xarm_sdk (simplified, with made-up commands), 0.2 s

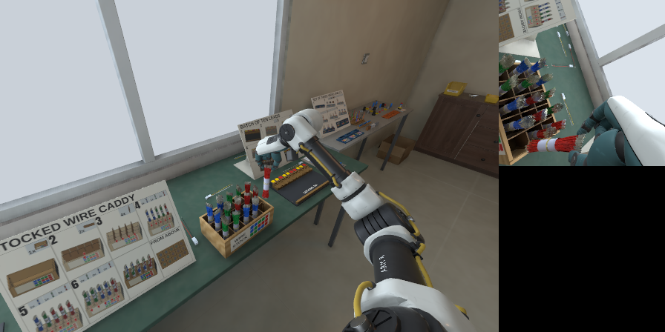R 507 -520 1060, 17 -25 -95, 84 55 0, 11, tips 15 29 124, 15 63 125, 7 45 63, -10 43 56, -21 40 52. Base. Head -40 32. Camera 77 -64 1470, 63 -55 -55, -64 -76 2
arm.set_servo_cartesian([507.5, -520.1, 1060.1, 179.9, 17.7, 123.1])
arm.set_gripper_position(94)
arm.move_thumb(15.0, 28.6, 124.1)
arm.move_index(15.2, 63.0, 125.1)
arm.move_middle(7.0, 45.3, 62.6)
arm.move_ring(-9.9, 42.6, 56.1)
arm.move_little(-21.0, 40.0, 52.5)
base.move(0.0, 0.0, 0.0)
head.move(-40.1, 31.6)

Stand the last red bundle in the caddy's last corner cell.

arm.set_servo_cartesian([508.0, -517.1, 1052.1, 179.9, 17.7, 123.1])
arm.set_gripper_position(0)
arm.move_thumb(16.1, 46.2, 118.4)
arm.move_index(17.5, 46.9, 119.5)
arm.move_middle(6.9, 45.3, 62.5)
arm.move_ring(-10.1, 42.8, 55.6)
arm.move_little(-20.3, 39.9, 52.9)
base.move(0.1, 0.0, 0.0)
head.move(-40.0, 31.6)
